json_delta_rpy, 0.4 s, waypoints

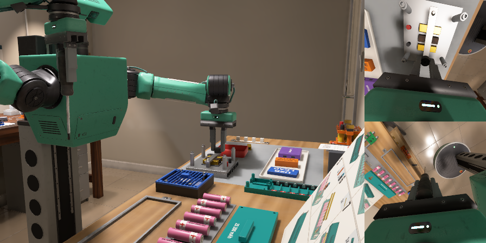R 333 -327 304, -1 0 -100, -95 32 1, 29. L 534 122 62, 0 0 -100, -100 -2 0, 22. Base. Camera 877 -852 309, -43 89 -15, 90 44 -1

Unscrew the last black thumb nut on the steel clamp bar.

{"right": {"position": {"x": 0.1, "y": 0.5, "z": 0.5}, "grip": 0.00}, "left": {"position": {"x": 0.4, "y": 0.2, "z": 0.0}, "rotation": {"roll": 0.0, "pitch": 0.0, "yaw": 54.9}, "grip": 0.00}, "base": {"forward": 0.2, "left": -0.5, "turn_left": 0.0}}
